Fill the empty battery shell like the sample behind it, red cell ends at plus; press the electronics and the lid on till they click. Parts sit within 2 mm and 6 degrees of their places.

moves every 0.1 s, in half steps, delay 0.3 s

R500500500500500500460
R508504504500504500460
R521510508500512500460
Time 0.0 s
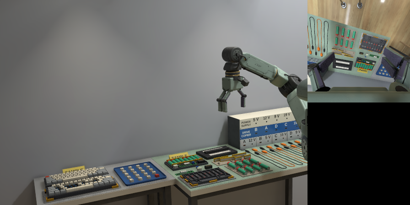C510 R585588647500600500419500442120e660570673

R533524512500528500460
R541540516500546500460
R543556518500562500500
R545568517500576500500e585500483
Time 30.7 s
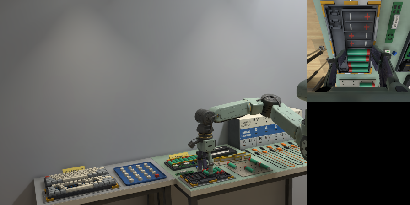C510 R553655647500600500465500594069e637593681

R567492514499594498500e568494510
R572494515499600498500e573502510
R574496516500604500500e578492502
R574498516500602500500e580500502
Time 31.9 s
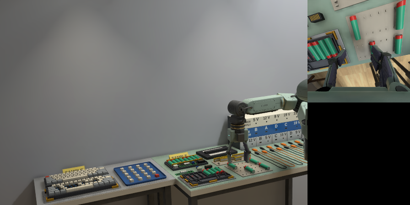C510 R593650656499600500600501502069e680591681

R576504516499592498500e584478446
R569506514499580498500e573482447
R556508512499558498500
R540510508500534500500
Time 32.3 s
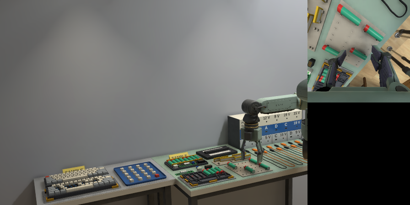C510 R612651660500600500568500427069e704590671

R525512505500516500500
R511512503
R503508501
hold
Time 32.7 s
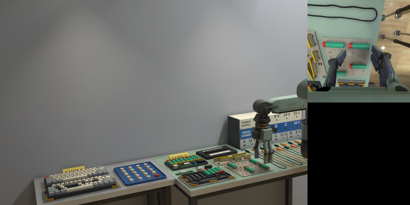C510 R622652661500600500538500408069e713589664

hold
hold
R498508501
R498514501
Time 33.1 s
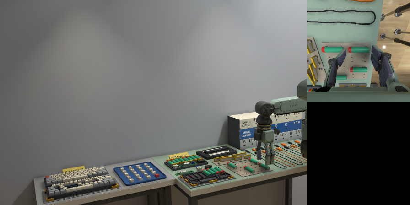C510 R624654662500600500536500407069e714589663

R500516500
R500516500
R500514500
R500512500
R502508499
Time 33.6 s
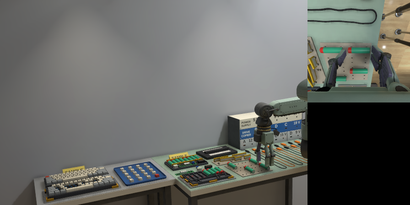C510 R624657662500600500536500407069e714590664

R500504500500500500491
hold
R500500500
hold
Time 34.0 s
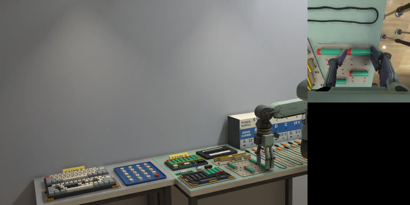C510 R624659662500600500536500407069e714591664

hold
R500500500500500500495
R500498500
R500486500
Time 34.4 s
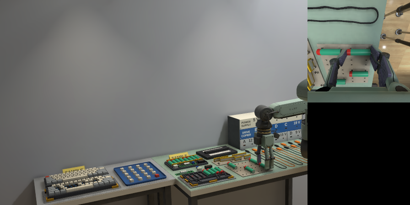C510 R624659662500600500536500407064e714591664

R498474501500498500500
R487470498500482500500
R470474493500462500500
R448478489500436500500e445512545
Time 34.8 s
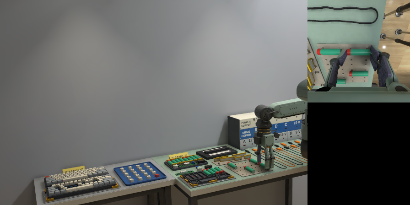C510 R624657662500600500536500407064e714590664

R434482485500414500500e426520557
R426488484500404500500e414524559
R419490484500398500500e404526556
R421492483500398500500e404526547
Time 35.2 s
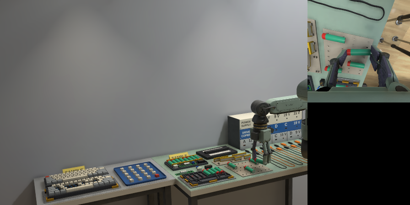C510 R618652660500600500560500420064e708590669

R421494483501398502500e405526539
R421496483501400502500e405526532
R419496484501398502500
R417498482501396502500
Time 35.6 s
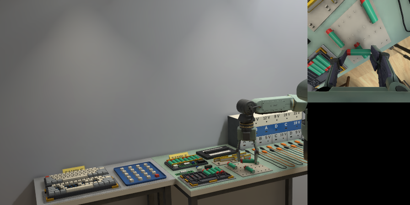C510 R601649657501600500599499483064e687596681

R417500482501398502500
R417500482500398500500e410504501
R419500482500400500500e416490493
R416500481501400502500
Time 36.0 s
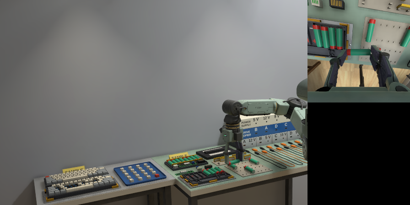C510 R581649653500600500577500563064e661602687

R416502481501402502500
R419506484499410503500
R431506486499428503500
R446508490501450502500
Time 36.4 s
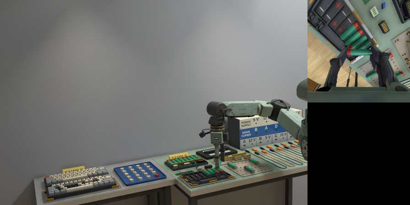C510 R565649649501600500523500597064e646601686

R462510493501472502500
R480510496501490502500
R494510500
hold
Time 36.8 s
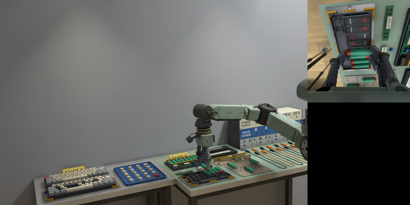C510 R549651646501600500467500594064e630605682

R501502502500500500500
R500500500
hold
hold
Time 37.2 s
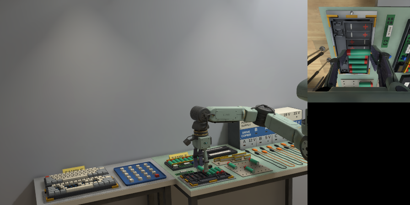C510 R548652646500600500464500593064e629606682

R500506500
R500514500
R500518500
R500518500
R502514499
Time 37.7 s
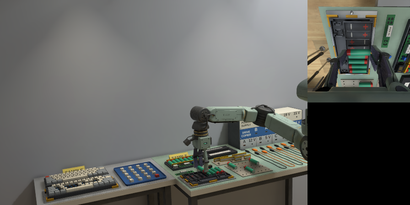C510 R548653645500600500464500593064e629606682

R502510499
R500508500
hold
hold
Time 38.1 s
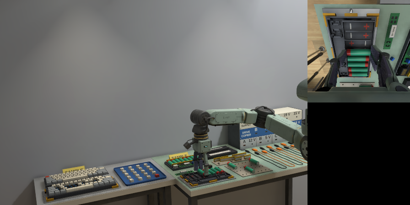C510 R548657645500600500464500593064e629608682

hold
R500500500500500500510
R500500500500500500505
hold
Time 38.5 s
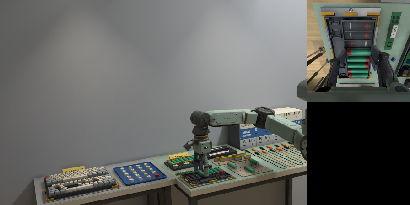C510 R548658645500600500465500593064e629608682

hold
R500492500
R500474500
R509466503500512500500
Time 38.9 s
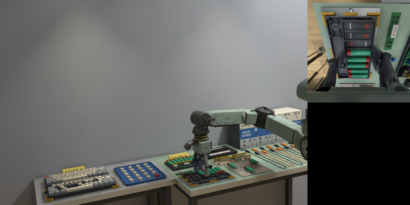C510 R548658645500600500464500593069e629608682

R525474511500534500500
R543484522500560500500
R556490530500582500500
R565492534500594500500e574484514
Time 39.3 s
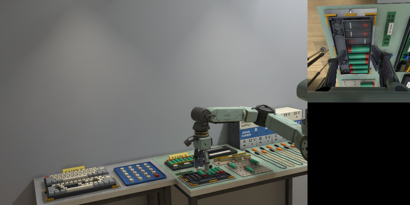C510 R550652646500600500475500597069e632605683

R570494536500602500500e581484512
R570496536498602501500e584482507
R573496538499602498500e589478503
R572498536499600498500e583478497
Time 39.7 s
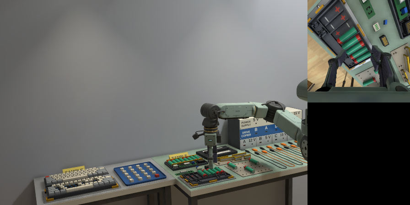C510 R562651652500600500532500595069e643602685

R570500536499602498500
R570500536499600498500
R575500539499602498500
R573500538500600500500
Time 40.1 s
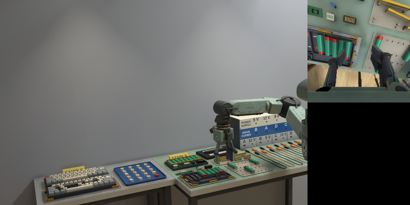C510 R579650661500600500592500539069e666597685

R573502540500600500500e585478471
R575502539500600500500e581480466
R575502539499598498500e578504473
R573504538499592498500e572514475
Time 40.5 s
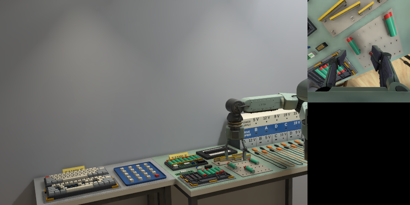C510 R593650669500600500596500473069e680592681

R568508535500578500500e564504469
R555510529499558498500e552498471
R540510521499536498500e534502481
R523510512499518498500e520502490
